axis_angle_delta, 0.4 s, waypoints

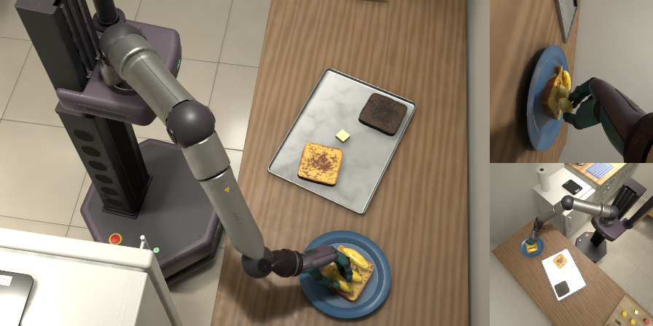R 695 -341 874, 72 -26 -64, 43 89 13, 16, tips 15 30 125, 21 62 126, 4 61 125, -13 55 122, -28 58 109. Base. Camera 629 -867 2355, -14 46 -88, 96 27 -2

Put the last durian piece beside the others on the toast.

position: 0.4 -0.3 -1.7; rotation: 0.27 -0.34 0.90 1.1; gripper: 2.3; thumb: 0.0 -0.4 0.0; index: 0.0 0.6 0.0; middle: 0.0 0.6 0.0; ring: 0.0 1.1 0.0; little: -0.1 1.0 0.0
base: 0.0 0.0 0.0
